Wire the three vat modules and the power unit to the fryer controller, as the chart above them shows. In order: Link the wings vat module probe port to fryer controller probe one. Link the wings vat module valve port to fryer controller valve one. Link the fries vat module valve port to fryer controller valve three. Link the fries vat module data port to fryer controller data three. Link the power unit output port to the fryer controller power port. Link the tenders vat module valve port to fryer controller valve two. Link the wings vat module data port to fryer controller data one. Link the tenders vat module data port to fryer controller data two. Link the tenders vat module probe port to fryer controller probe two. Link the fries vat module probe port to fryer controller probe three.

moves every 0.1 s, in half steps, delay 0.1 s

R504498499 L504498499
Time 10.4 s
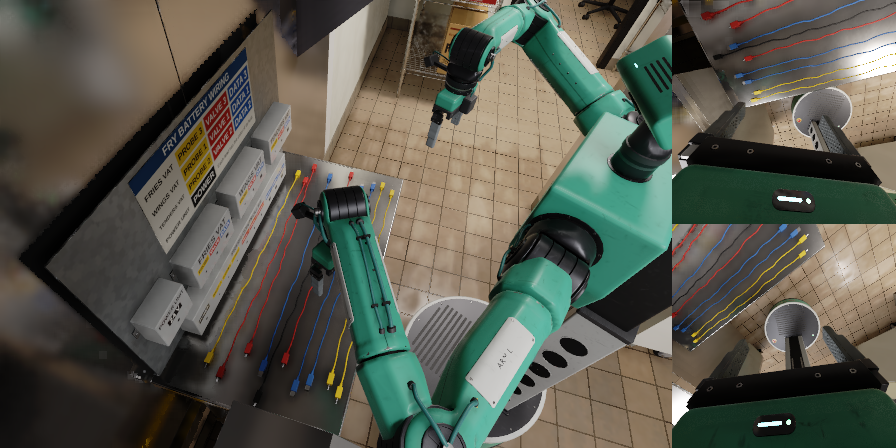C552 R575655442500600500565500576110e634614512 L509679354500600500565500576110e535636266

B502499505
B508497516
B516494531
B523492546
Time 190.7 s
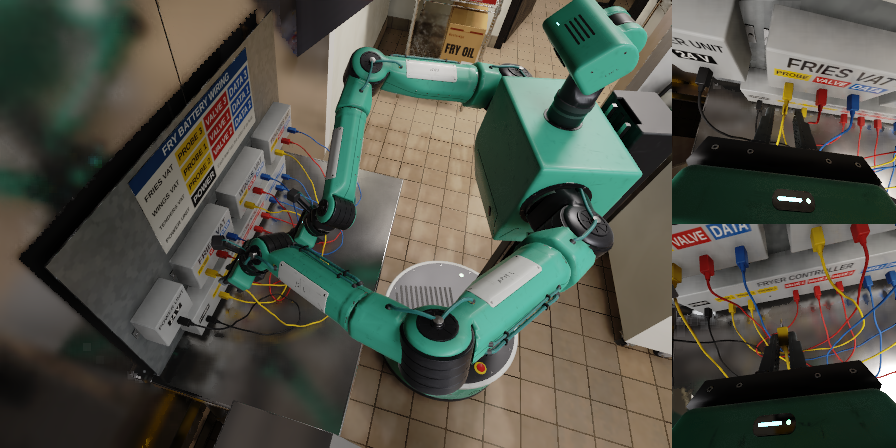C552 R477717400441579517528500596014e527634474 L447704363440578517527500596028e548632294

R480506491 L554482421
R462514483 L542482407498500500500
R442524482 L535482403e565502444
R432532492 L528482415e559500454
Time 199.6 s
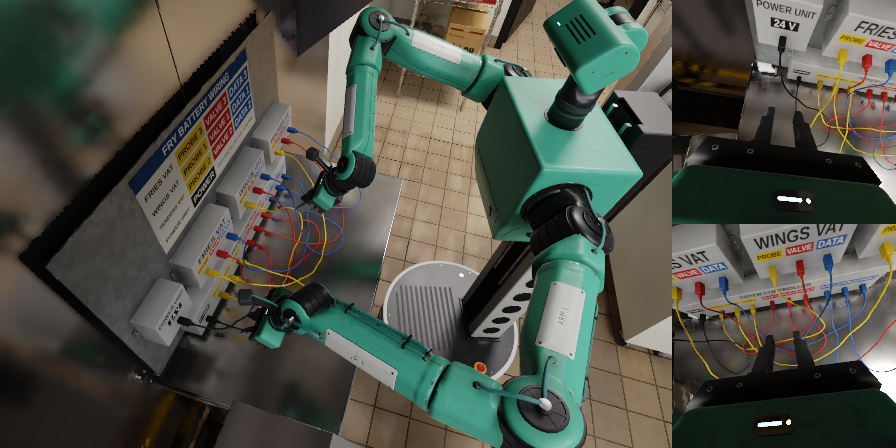C552 R487699417441579517528499596028e531619493 L462699331440579516527501596028e571633274

hold
hold
hold
hold
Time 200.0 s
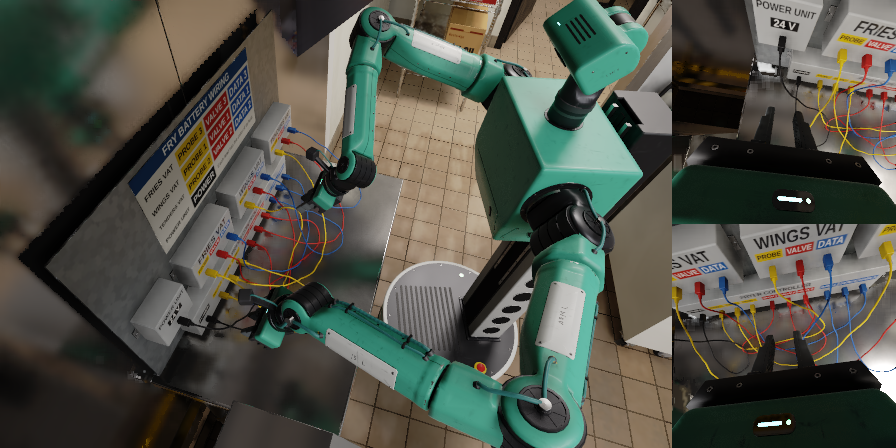C552 R487699417441579517528499596028e531619493 L462699331440579516527501596028e571633274

done
